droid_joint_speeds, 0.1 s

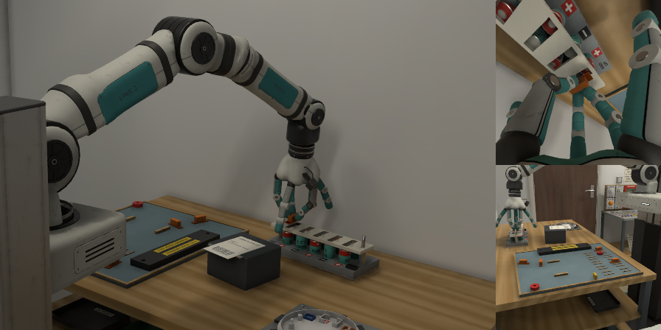R joints 16 58 62 8 57 -96, 750 -167 95, 10 9 -99, 24 96 11, 10, tips 0 -13 147, 98 -32 141, 7 11 147, -8 10 147, -97 -32 141. Torso joints 739. Base. Camera -782 -792 644, 87 43 -26, 45 -89 4

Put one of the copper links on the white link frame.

[0.00, 0.01, 0.01, 0.00, -0.03, -0.01, 1.00, 0.000, 0.000, 0.000, 0.000, 0.000, 0.000, 0.000, 0.000, 0.000, 0.000, 0.000, 0.000, 0.000, 0.000, 0.000, 0.000, 0.000, 0.000, 0.00]
